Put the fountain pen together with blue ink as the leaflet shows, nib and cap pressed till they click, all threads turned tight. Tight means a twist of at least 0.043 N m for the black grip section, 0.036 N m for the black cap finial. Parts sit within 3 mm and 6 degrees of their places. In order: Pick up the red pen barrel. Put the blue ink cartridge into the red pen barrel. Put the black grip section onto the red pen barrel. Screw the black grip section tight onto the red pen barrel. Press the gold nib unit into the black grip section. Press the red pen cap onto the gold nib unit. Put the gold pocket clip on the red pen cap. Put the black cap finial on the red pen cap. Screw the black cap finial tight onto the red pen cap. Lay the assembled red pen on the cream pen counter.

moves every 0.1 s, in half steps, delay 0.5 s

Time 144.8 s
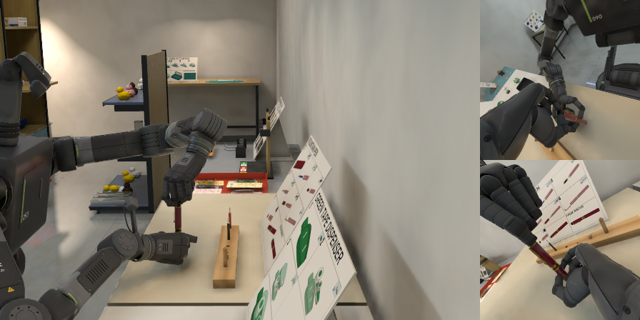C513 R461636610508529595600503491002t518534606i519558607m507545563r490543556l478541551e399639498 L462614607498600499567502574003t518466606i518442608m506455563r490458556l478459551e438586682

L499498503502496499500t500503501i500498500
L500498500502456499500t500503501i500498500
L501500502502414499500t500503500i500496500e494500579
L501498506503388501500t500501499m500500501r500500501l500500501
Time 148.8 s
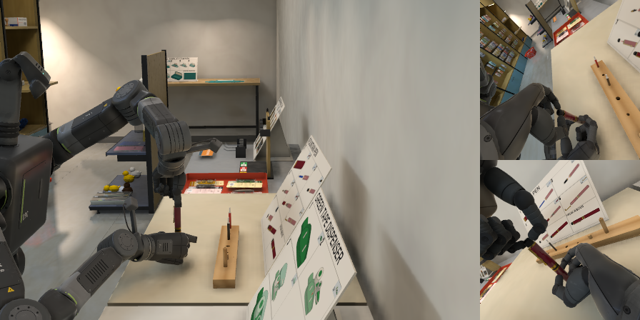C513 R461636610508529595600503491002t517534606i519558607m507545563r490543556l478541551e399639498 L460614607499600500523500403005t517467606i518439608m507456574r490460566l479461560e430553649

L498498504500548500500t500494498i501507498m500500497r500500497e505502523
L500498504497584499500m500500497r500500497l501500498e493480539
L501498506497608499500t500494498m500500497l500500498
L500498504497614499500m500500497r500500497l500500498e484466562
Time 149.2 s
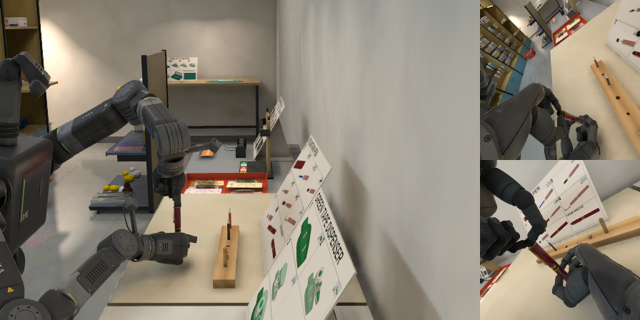C513 R461636610508529595600503491002t517534606i519558607m507545563r490543556l478541551e399639498 L460614607499600500520500402004t517468606i518441608m507456574r490460566l478461559e430553649

L500500504500612500500i501507496m500500497l500500498
L500500504500612500500m500500497r500499497l500499498
L502500503498614501500e493506600
L501500502498616501500m500500497r500499498l500499498
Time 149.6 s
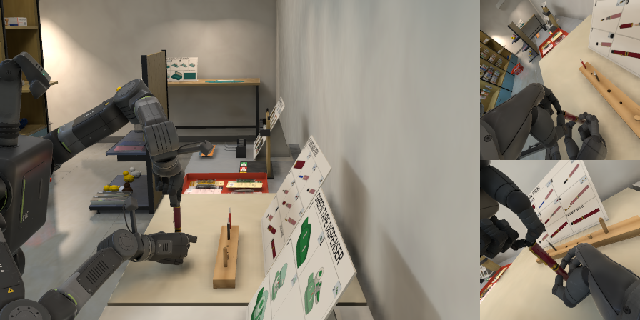C513 R461636610508529595600503491002t517534606i519558607m507545563r490543556l478541551e399640498 L460614607499600500497500400002t518466605i518442608m507456570r490460562l479460556e430552653

L501500502497614499500
L501500502497614499500e490544607
L501500502498610501500m500499499r499499499l500499499
L500500500498610501500
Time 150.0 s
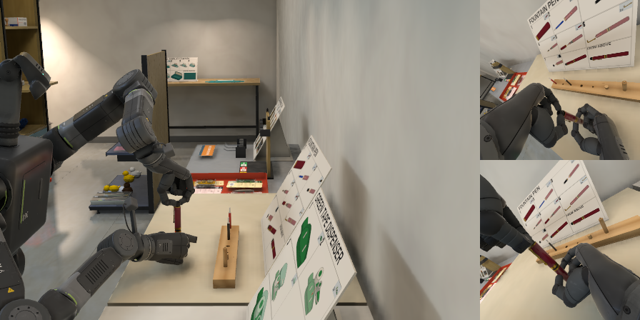C513 R461636610508529595600503491002t517534606i519558607m507545563r490543556l478541551e399640498 L461614608499600500422499438002t517466606i518442608m507456566r490460559l479460553e427547668

L502500499497606499500
L502500499497600499500r500498499e503560543
L502500499497596499500e513570525
L498500497498600501500e530598503
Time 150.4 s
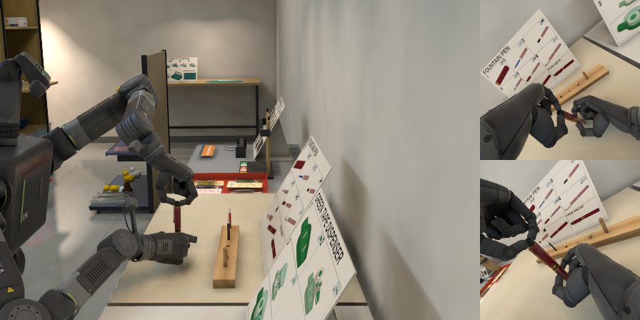C513 R461636610508529595600503491002t517534606i519558607m507545563r490543556l478541551e399640498 L461614608499600500401499512002t517466606i518442608m507456563r490459557l478459552e426553689

L499500498498604501500
L499500498498608501500
L498500497498612501500
L495500496498616501500
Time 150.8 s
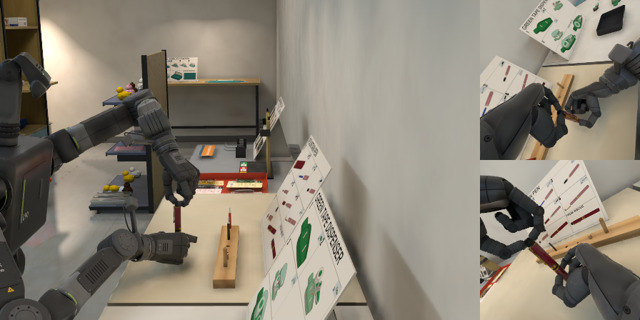C513 R461636610508529595600503491002t517534606i519558607m507545563r490543556l478541551e399640498 L462614607499600500434499575002t517466606i518442608m507455562r490458556l478458551e425565702

L493500497500616500500e538514402
L493500497500614500500e531494394
L493500497502616499500
L494500499501616502500e514468386
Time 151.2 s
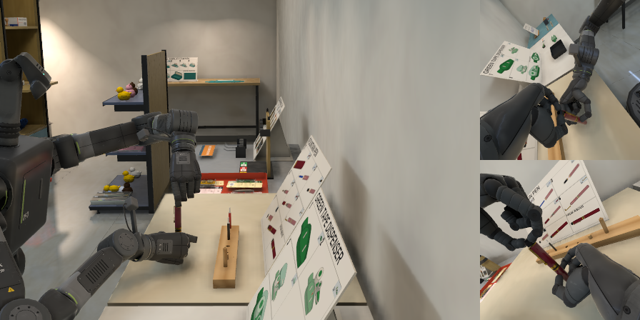C513 R461636610508529595600503491002t518534606i519558607m507545563r490543556l478541551e399640498 L462614607499600500497500600002t517466606i518442608m507455562r490457556l478458551e432581699

L493500500503606501500t501496498i501505498e504452399
L497498502503570501500t500499500i500502500e497456434
L497498502502534499500t500501500i500499500
L499498506502510499500t500502500i500499500
